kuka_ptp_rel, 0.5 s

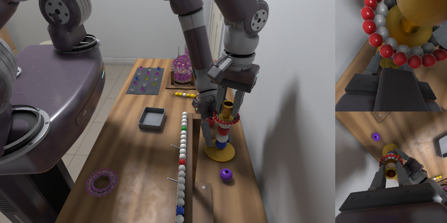R joints -23 38 16 83 0 42 -32, 477 -9 169, 0 0 -100, -83 56 0, 31. L joints -5 47 46 70 90 41 -156, 474 8 30, 15 -67 -73, -97 -22 0, 52. Torso joints 759. Base. Camera 314 -434 501, 1 78 -62, 100 -3 -2

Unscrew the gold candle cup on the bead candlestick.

R: PTP_REL {A1 0.04, A2 -0.30, A3 0.66, A4 -0.21, A5 0.12, A6 -0.21, A7 -59.43}
R: GRIP(22.0)
L: PTP_REL {A1 0.01, A2 0.08, A3 -0.06, A4 -0.05, A5 -0.07, A6 0.00, A7 0.08}
L: GRIP(52.3)
